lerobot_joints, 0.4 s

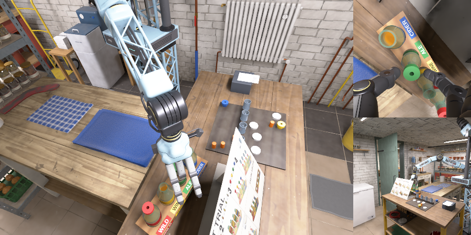R joints -49 61 20 60 -21 61 9, 521 754 154, 2 2 -100, 50 87 3, 49, tips 0 -37 176, 30 124 158, 0 35 178, -30 123 158. Torso joints 647. Base. Camera 742 1009 776, -47 -48 -74, -65 76 -8
{"j1.pos": -49.0, "j2.pos": 61.3, "j3.pos": 20.5, "j4.pos": 59.7, "j5.pos": -21.0, "j6.pos": 60.5, "j7.pos": 9.2, "grip.pos": 32, "thumb_x.pos": 0.0, "thumb_y.pos": -37.1, "thumb_z.pos": 175.7, "index_x.pos": 30.3, "index_y.pos": 123.7, "index_z.pos": 157.8, "middle_x.pos": 0.0, "middle_y.pos": 35.0, "middle_z.pos": 178.3, "ring_x.pos": -30.3, "ring_y.pos": 123.4, "ring_z.pos": 158.2, "t1.pos": 647.1, "forward.pos": 0.0, "left.pos": 0.0, "turn_left.pos": 0.0}

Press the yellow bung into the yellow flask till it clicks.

{"j1.pos": -48.9, "j2.pos": 60.0, "j3.pos": 20.6, "j4.pos": 59.7, "j5.pos": -20.7, "j6.pos": 61.8, "j7.pos": 9.0, "grip.pos": 33, "thumb_x.pos": 0.0, "thumb_y.pos": -38.1, "thumb_z.pos": 175.7, "index_x.pos": 30.3, "index_y.pos": 123.9, "index_z.pos": 157.6, "middle_x.pos": 0.0, "middle_y.pos": 36.0, "middle_z.pos": 178.3, "ring_x.pos": -30.3, "ring_y.pos": 124.2, "ring_z.pos": 157.7, "t1.pos": 647.2, "forward.pos": 0.0, "left.pos": -0.1, "turn_left.pos": 0.0}
